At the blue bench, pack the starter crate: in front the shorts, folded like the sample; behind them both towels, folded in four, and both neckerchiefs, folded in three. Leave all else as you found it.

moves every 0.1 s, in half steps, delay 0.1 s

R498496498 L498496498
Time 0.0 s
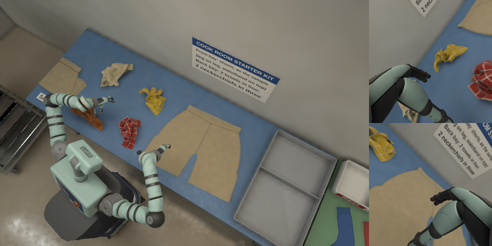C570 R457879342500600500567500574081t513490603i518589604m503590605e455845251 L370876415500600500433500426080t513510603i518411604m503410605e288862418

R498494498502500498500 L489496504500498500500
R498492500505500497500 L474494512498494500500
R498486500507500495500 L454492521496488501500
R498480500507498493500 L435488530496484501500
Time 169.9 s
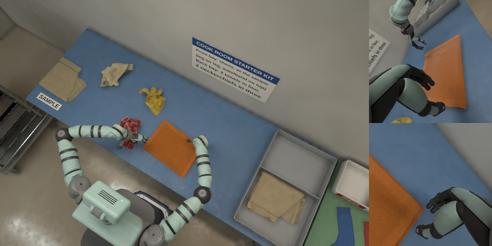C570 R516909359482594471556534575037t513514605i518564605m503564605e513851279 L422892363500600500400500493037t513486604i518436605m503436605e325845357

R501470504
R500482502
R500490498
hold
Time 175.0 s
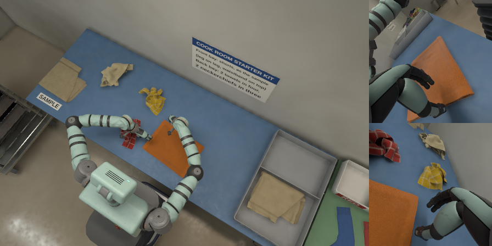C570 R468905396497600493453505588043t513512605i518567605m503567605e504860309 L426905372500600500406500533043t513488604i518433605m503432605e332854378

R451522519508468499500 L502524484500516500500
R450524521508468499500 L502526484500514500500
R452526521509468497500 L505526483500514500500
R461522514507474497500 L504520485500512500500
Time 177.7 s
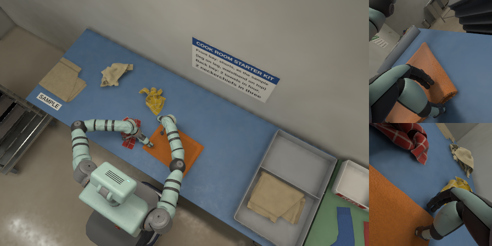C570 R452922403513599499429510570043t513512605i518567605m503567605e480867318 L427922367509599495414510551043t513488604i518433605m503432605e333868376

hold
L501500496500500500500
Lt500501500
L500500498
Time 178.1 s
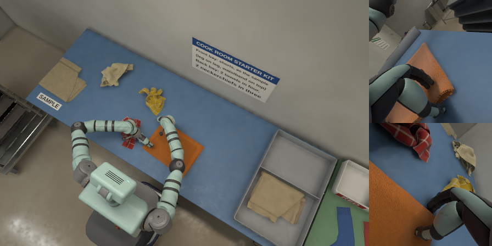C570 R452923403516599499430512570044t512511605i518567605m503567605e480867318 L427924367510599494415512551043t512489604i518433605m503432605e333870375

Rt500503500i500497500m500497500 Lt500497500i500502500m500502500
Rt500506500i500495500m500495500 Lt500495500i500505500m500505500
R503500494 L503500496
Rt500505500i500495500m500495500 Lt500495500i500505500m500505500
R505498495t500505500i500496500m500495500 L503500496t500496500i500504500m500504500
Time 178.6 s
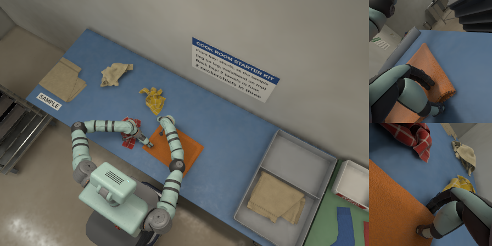C570 R452924403516599499430512570036t512515605i518564605m503563605e480867318 L427924366510599494415512551037t512486604i518436605m503436605e333870375

R505498495t500505500i500496500m500495500 L503500496t500496500i500504500m500504500
R503498494t500505500i500496500m500495500 L503498496t500496500i500504500m500504500
R503498494t500505499i500496500m500495500 L503498496t500496500i500505500m500504500
R503498494t500506499i500496500m500495500 L503500496t500496500m500504500
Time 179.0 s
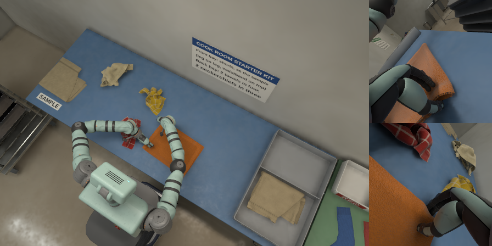C570 R453924402516599499430512570026t512519605i518559605m503557605e481867318 L428924366511599494415512551028t513481604i518441605m503440605e334870375

Rt500506500i500496500m500495500 L503500496t500496500i500505500m500505500
R503498494500500500500i500496500m500495500 Lt500496500i500505500
Rt501505500i500496500m500495500 L503500496t500496500i500505500m500505500
Rt500506500i500496501m500494500 Lt500496500i500505500m500505500
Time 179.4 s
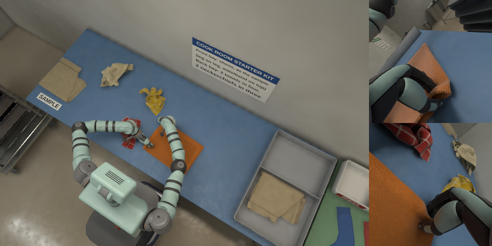C570 R453924402516599499430512570018t512523605i518555605m503552606e482867318 L428924366511599494415512551021t513478604i518445605m503444605e334870375

R503498494t500507499i500496500m500494499 L503500496t500496500i500506500m500505500
Rt500507499i500495500m500494499 Lt500495500i500506500m500505500
Rt500508499i500493499m500494499 L501500496t500495500i500507500m500505500
R503500496i500494500m500495500e502494502 L501500496t500495500i500507499m500505500
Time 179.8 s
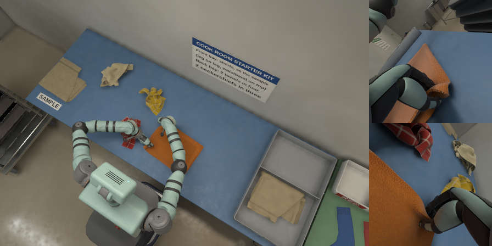C570 R454924402516599499430512570009t512526605i518550606m503546605e482868317 L429923365511599494415512551011t513473605i518450606m503449605e335870376

R503500494t500501500i500494500m500495500e502494500 L501502496t500495500i500508499m500505500
Ri500493499m500494499 L503502496t500494500i500508499m500506500
Ri500491498m500493499 Lt500493499i500502499m500506499
R503500496i500492498 Lt500497499m500506499
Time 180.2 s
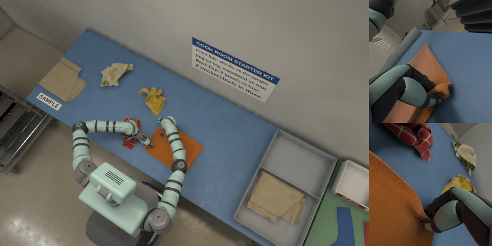C570 R454923401516599499430512570007t512525605i518546606m503543606e483866317 L429923365511599494415513551006t513472606i518454606m503453606e335870376

Ri500493498m501496499 Lt500493498i500504499m500502499
Rt502519495i498490496m501494497 Lt502481493i499514495m501506497
Rt504532487i497482491m502489493 Lt504468486i498522491m501510495
Rt506541479i496475486m502486491 Lt505461478i497527485m501513492
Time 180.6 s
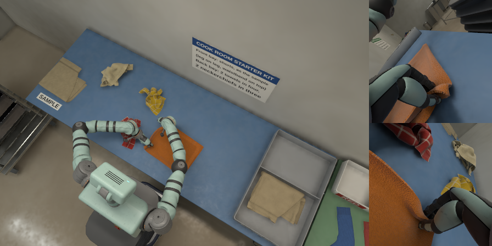C570 R454923401516599499430512570004t512526605i518544606m503540606e483866317 L430923365511599494415512551004t513471605i518455606m504455605e335870376

Ri497475486 Lm501512493
hold
Rm502486491
R503494496 L500498498
R505486495t506538480 L503490496502500502500
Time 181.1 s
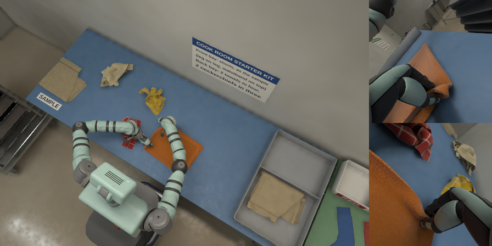C570 R454923401516599499430512570002t512527605i518543606m503540606e483866317 L429923365511599494415512551002t512471605i518456606m503455605e335870376

R505476493502498502500 L507478493503500505500
R508466489501498504500 L512466490503500505500
R510462487501498504500i496475486 L512460488503500505500
R512460486501498504500 L514460486503500507500m501512494
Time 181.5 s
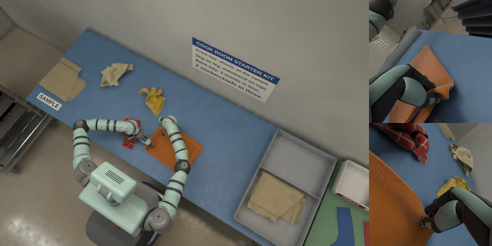C570 R455918401514599500429511570002t512528605i518543606m503540606e487865316 L431918364508600495415509551002t512471605i518456606m503455605e337868377

R512462486501498504500 L516464486503500507500
R514466488501498504500 L516466486503500505500t506461479
R516470488501498506500 L516468488503500505500t506461478
R516470486 L516470486503500507500
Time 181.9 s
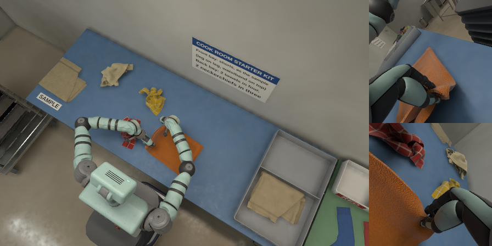C570 R458911398511599501428507569002t512528605i519543606m503540606e493863314 L434911362504600498414504551002t512471605i518456606m501457605e341863380

R515472484501498504500 L519472485503500505500i497526485
R517474484501498504500 L521474483504500503500
R519476483501498506500 L519476483502500502500
R519476483501498506500 L521476483502500502500
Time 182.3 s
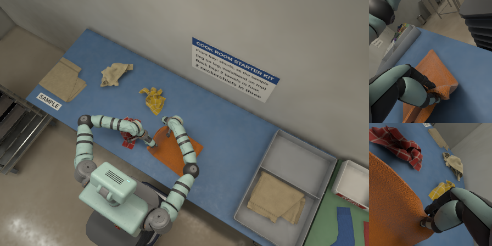C570 R462906396508600502427504568002t512528605i519543606m503540606e499862312 L438906359500600500414500551002t512471605i518456606m501457605e347859382

R521476483501498506500m502485491 L523478483502500502500
R523478481501498506500 L523478481
R525478480501496506500 L523478479500500502500
R525480480501496506500 L525478480
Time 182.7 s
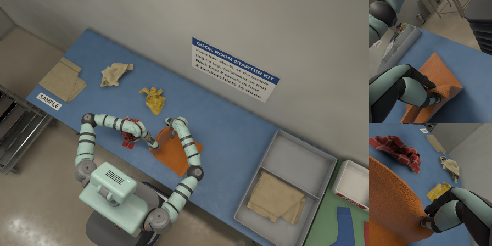C570 R466901393503600503425500567002t512528605i519543606m503541607e505861308 L443901356499600501414498551002t512471605i518456606m501457605e353856383

R525480480501498506500 L525480480502500502500
R528480478501498506500 L527482480
R530482476499498506500 L528482478
R530484476499498506500 L528484476502500500500
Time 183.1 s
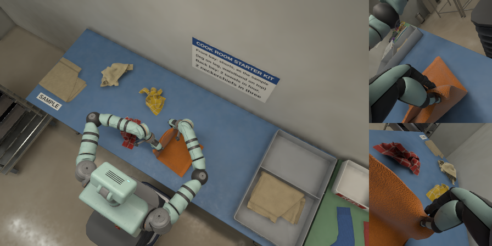C570 R472897388498600504424496565002t512528605i519543606m503541607e510861304 L449897352497600501414497551002t512471605i518456606m501457605e360854384

R530486476501496504500 L530486476
R532486477501496504500 L532486477502500502500
R530490478501498506500 L528488478
R521492481i496474485 L521492481
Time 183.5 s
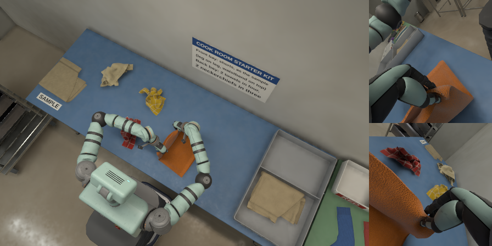C570 R479895384494600504423493563002t512528605i519543606m503541607e515862299 L456895347496600503414495551002t512471605i518456606m501457605e369852384

R512494488 L512494490
hold
hold
hold
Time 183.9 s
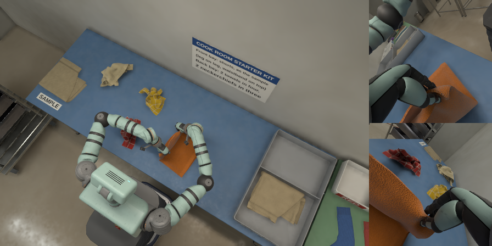C570 R482894382493600504423492563001t512528605i518544606m503541607e517862296 L458894346496600503414495551002t512471605i518456606m501457605e373851383

L498498498
hold
R498498500
L498498498
hold
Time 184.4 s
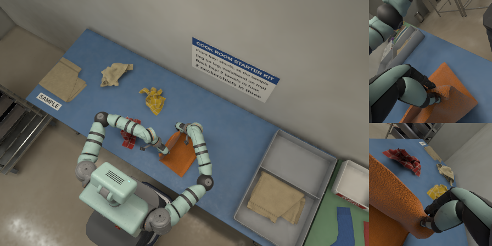C570 R482895382493600504423492563001t512528605i518544606m503541607e517862297 L458895345496600503414495551002t512471605i518456606m501457605e373851383

hold
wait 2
R505500495502498502500 L503500494502500502500
R509504491501498504500 L510504489
R516508486503500505500 L519508485502500502500
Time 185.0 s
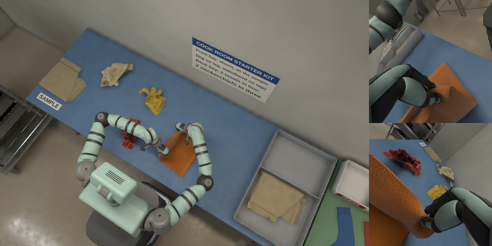C570 R482895382491600505422490562001t512528605i518544606m503541607e518863296 L459895345495600503414494551002t512471605i518456606m501457605e375851383

R523512481505500507500 L523512483503500505500
R523512481505498507500 L523514481503500505500
R523514481503498507500 L523514481503500505500
R523514481503498507500 L521514483503500505500
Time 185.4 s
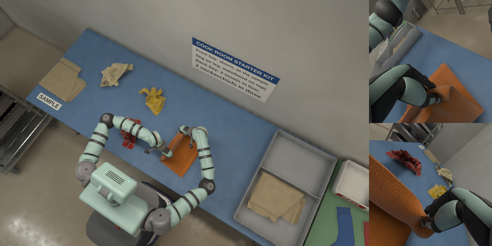C570 R487898379487599508422485561001t512528605i518544606m503541607e520866292 L464898342492600505415491551002t512471605i518456606m501457605e380852381

R521514483505498507500 L521514483504500503500
R519516483505498505500e509514481 L521514481504500503500
R519516481503498505500 L521516481503500505500
R521516483503498507500 L521516483503500505500
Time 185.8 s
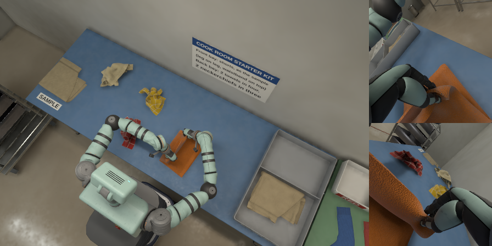C570 R493903375482598511422479560001t512528605i518544606m503541607e523871286 L470903338488599507415486551002t512471605i518456606m501457605e390853378

R521516485505500507500 L519516485503500505500
R519518483505500507500 L517518484503500505500
R519518483505498507500 L519516485503500505500
R519518485505498507500 L519516485503500505500
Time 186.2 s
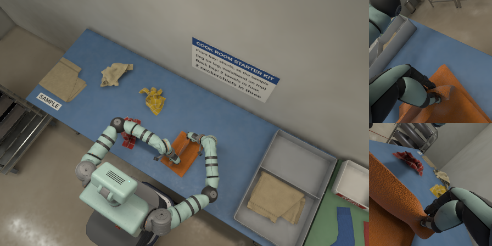C570 R497907372476596514423473558001t512528605i518544606m503541607e523875281 L474907334484598510416481551002t512471605i518457606m501457604e397854375

R519518485505498507500 L517518484503500505500
R517518484505498507500 L517520484503500505500
R517518484505498507500 L517520484503500505500
R517520484505498507500 L517520484505500505500
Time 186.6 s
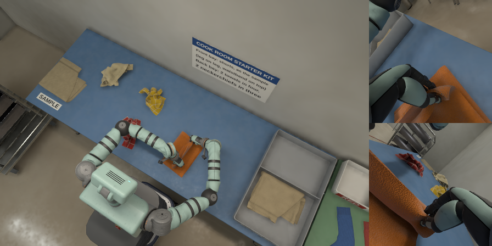C570 R501911369472594517424467556001t512529605i518544606m503541607e523878279 L478912332480597512417477550002t512471605i518457606m501458604e402855372

R517522484505498507500 L517520484505500505500
R517522484505498507500 L516520486503500507500
R514520486505500507500 L514520486503500507500
R510516489503500505500 L510516489503500505500
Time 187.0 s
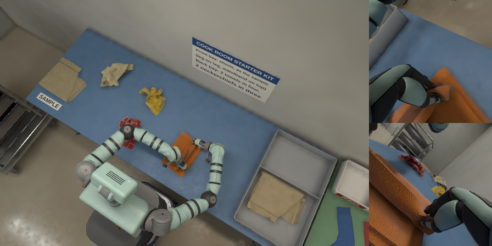C570 R506917366466592520425460554001t512529605i518544606m503541607e522882276 L482917329475596514418471550002t513472605i518457606m501458604e409857367

R507510491504498503500 L507510493
R503506494 L503504494502500500500
R498500498500500500500 L498500498
hold
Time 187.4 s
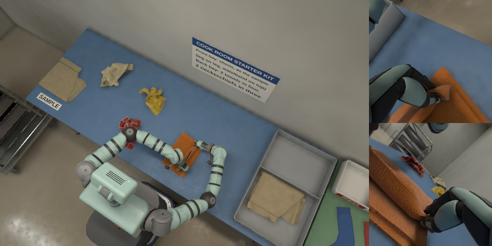C570 R507919365464591522426458552001t512529605i518544606m503541607e522884275 L484919327473595516419469549002t512472605i518457606m501458604e412858363

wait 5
L496496501
hold
L498498500
hold
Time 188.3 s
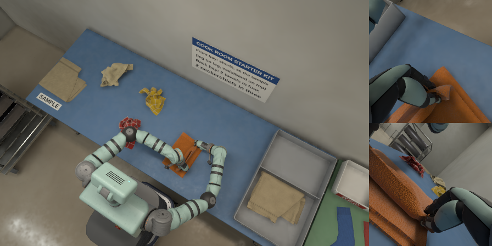C570 R507919364464591522426458553001t512529605i518544606m503541607e522884275 L484919328474595516419469549002t513472605i518457606m501458604e412858364

Rt505534483i497477488m502488492 Lt505464481i497522488m503508495
Rt502517493i499494497m500501497 Lt502481493i499507496m502498499
Rt501497499i500511499m500515499 Lt500503499i500489500m501487501
Rt501489500i500516500m500518499 Lt500512500i499483500m499484501
Rt501486500i499518499m502517499 Lt500514499i499483499m500484500
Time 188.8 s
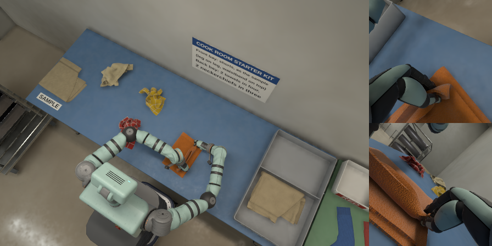C570 R507919364464591522426458553008t512528604i518549606m502549606e522884275 L484919328473595516419469549008t513471605i518451606m503450605e412858363

Ri499513499m501511499 Lt500512499i499488499m500490500
Rt500496500i500504499m501504500 Lt500504499i500496499m500496500
Ri500499500 Lm500501500
R498496498m500499500 L498496498t500499500i500502500m500501500
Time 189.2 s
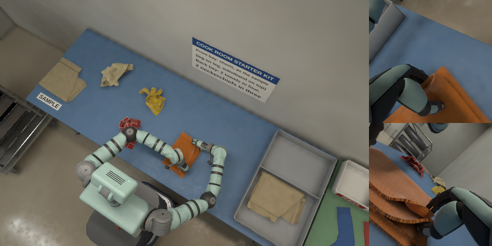C570 R507919365464591522426458553034t513517604i518563605m504562605e522884275 L484919328473595516419469549033t513484604i517438605m503438605e412858364

R500498498
R501498496i500499500 L501498496
R501496496 L503498494
R503496494 L503498494
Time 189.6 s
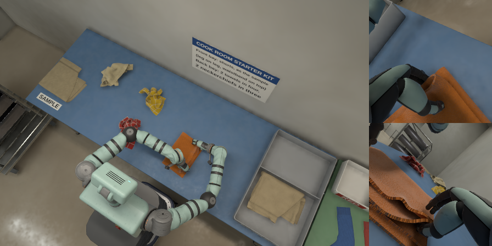C570 R508920364464591522426458553032t513517604i518561605m504561605e522884275 L484919327473595516419469549031t513483604i517439605m503439605e413858363

R505496493 L505498495
R505496493 L505498495
R505496495 L505496495
R505498493 L505496493
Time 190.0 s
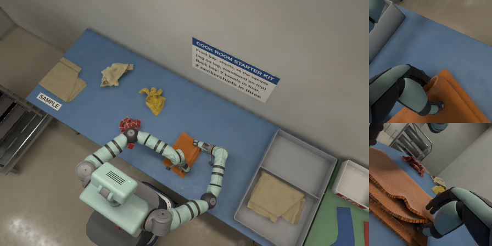C570 R509919363464591522426458552032t513517604i518561605m504561605e522884274 L486920326473595516419469549031t513483604i517439605m503439605e414859362

R507498493 L507496493
R509496491 L509496491
R512496490 L510498489
R514496488 L512498490
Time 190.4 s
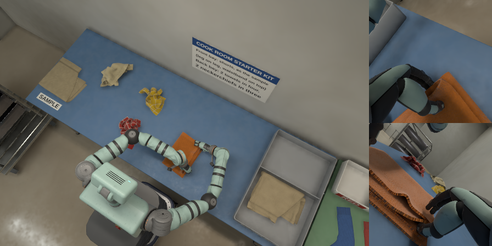C570 R512920362464591522426458553032t513517604i518561605m504561605e523884274 L488919325473595516419469549031t513483604i517439605m503439605e416858360

R514496486 L516496488
R517496484 L516496486
R519498485 L516498486
R516496486 L514498486
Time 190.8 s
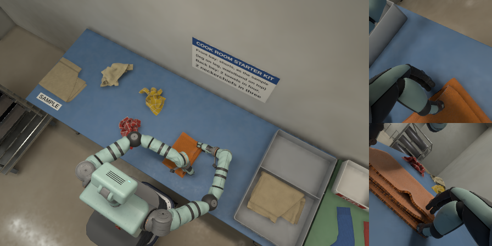C570 R516920359464591522426458553032t513517604i518561605m504561605e524883272 L492919322473595516419469549031t513483604i517439605m503439605e419859356

R512494486498500498500 L512496488498498498500
R510488487495502495500 L510488487497498493500
R506478489493504491500 L508478489498498490500
R506468489494504489500 L504468490496496489500
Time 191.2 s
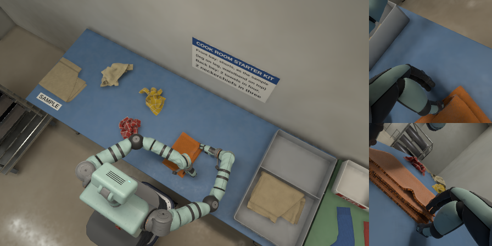C570 R519919356466592521426460554032t513517604i518561605m504561605e525882270 L496919319475596515418471549031t513483604i517439605m503439605e421859353

R506462489492502489500 L501462492494496489500
R506460487489508490500 L497460493496492489500
R507460483488516488500e523464471 L490462498496480489500
R504460476488522486500 L482462501496474487500
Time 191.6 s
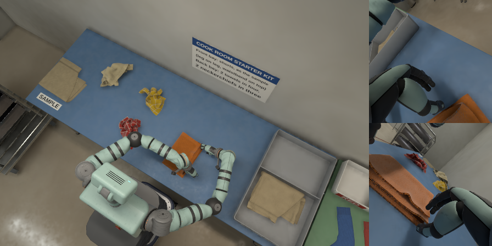C570 R522912354474595516425470559032t513517604i518561605m504561605e529877266 L497912318482598511414479546031t513483604i517439605m503439605e419856356

R503458470488524486500 L471460504496472487500e472466534
R500456464488524488500 L461458504496472489500e468464535
R498456459488524488500 L452456507496472489500
R497456455488524488500 L446456510496472489500
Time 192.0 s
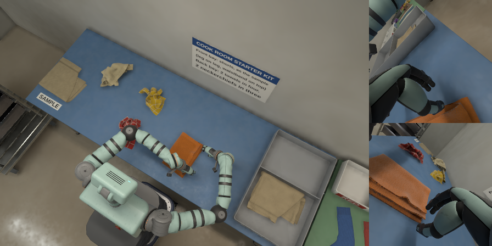C570 R523902346488599509436485576032t513517604i518561605m504561605e535865253 L490902318491600504404490525031t513483604i517439605m503439605e410847366

R496454451488522488500 L439456513496472489500
R495458453488520488500 L441460513497476491500
R498466461491516491500 L450466510497480493500
R498478475495510495500 L467478505499488496500
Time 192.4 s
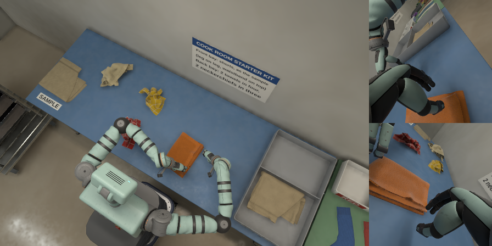C570 R523894336499600502449498586032t513517604i518561605m504561605e537854243 L479894321499600501400499506031t513483604i517439605m503439605e400841373

L486490502
R498496498
hold
hold
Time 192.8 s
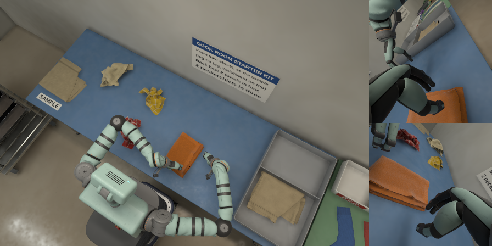C570 R524892334500600500452500588032t513517604i518561605m504561605e537852241 L476892322500600500400500502031t513483604i517439605m503439605e399840374

R496496499
L496496499
R496496501 L496496499
R496496501
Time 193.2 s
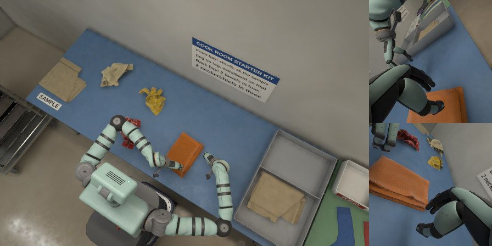C570 R524892334500600500452500588032t513517604i518561605m504561605e537852242 L476892322500600500400500502031t513483604i517439605m503439605e399840374

R496496499
hold
hold
B497498500
B488490500
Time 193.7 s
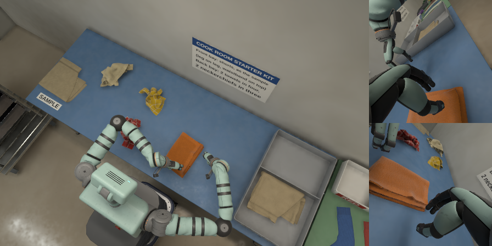C570 R523892334500600500452500588032t513517604i518561605m504561605e537852242 L476892322500600500400500502031t513483604i517439605m503439605e399840374

B475480499
B465473499
B461470499
B462471499
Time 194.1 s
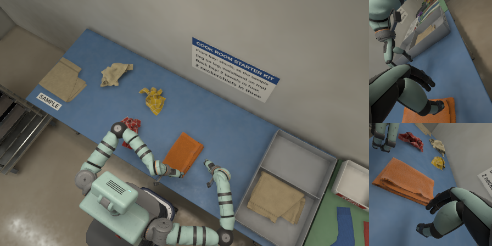C570 R525892319500600500452500588032t513517604i518561605m504561605e539852229 L478892307500600500400500503031t513483604i517439605m503439605e401840362

B469476499
B480484500
hold
hold
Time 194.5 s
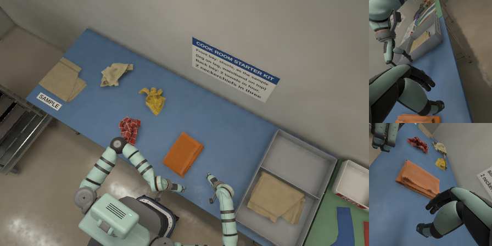C570 R527892303500600501452499588032t513517604i518561605m504561605e541853213 L480892290500600501400500503031t513483604i517439605m503439605e402840345

hold
hold
hold
hold
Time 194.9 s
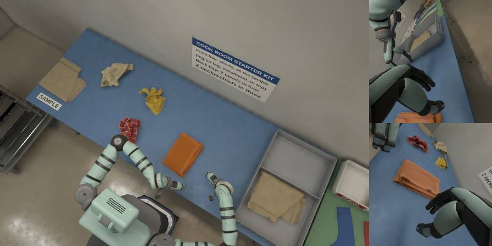C570 R527892305500600500452500588032t513517604i518561605m504561605e541853212 L479892293500600500400500502031t513483604i517439605m503439605e403840345

hold
hold
R489498506500504500500t500499500i500502500m500501500 L489494519500496500500
R481496507502510500500t500493500i500507500m500507500 L479486531500492500500
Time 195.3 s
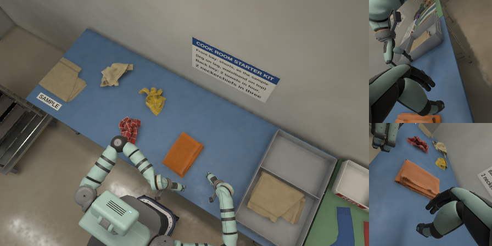C570 R527892304500600500452500588032t513517604i518561605m504561605e541852212 L479892292500600500400500502031t513483604i517439605m503439605e403840345

R472496510502516498500t500487500i500513500m500513500 L467480545500488500500
R466498511502518498500t500488500i500512500m500512500 L458476558500484500500
R461500514502520498500 L456476564500484500500
R461502516502522498500 L455476566500484500500
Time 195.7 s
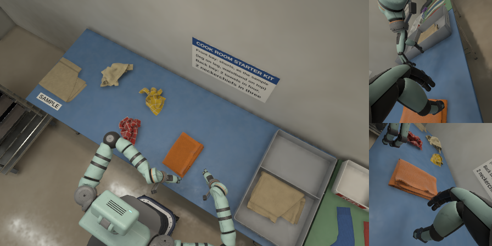C570 R521892307501600502463499593055t513506604i518574605m504573605e541852213 L472888304500600500400500492031t513483604i517439605m503439605e394837349

R461502518504522501500t500498500 L454478564500482500500
R461504516502520500500 L454478562500482500500
R459506516502520498500 L452476561500484500500
R457506516502522498500 L448478559500484502500
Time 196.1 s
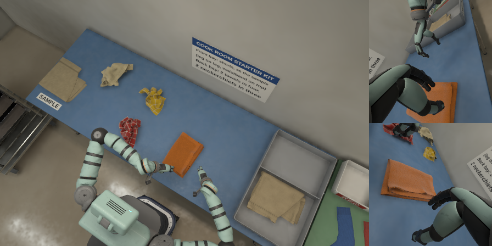C570 R513894311501600503479498598059t513503604i518575605m504575605e541853216 L463883318501600500402501479031t513483604i517439605m503439605e378834353

R457506516502522500500 L448480559502482502500
R457504518504520501500 L447480556502482500500
R457506518502520498500 L447480554500484500500
R455508517502522498500 L445480552500484500500
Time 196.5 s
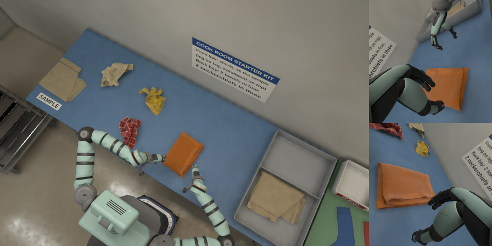C570 R504896315502600505495495600059t513503604i518575605m504575605e540856223 L451879331501600500406501467031t513483604i517439605m503439605e362830354

R455508517504522499500 L443482552500484500500
R455508517506524499500 L441482552500484502500
R455510517506526499500 L442482550500486502500
R453512517506526501500 L440482547500488500500
